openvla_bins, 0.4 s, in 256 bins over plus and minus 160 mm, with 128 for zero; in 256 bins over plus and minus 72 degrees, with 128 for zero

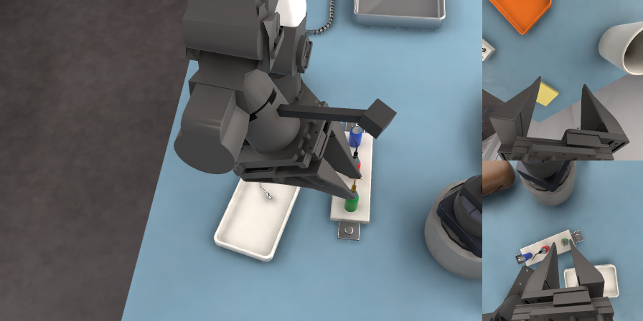R 118 23 651, 52 61 60, -35 79 -50, 25. L 63 418 333, 11 55 83, 52 68 -52, 75. Camera 1470, -7 -55 -83

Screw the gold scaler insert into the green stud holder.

126 131 124 124 99 82 95 128 128 128 128 128 128 255
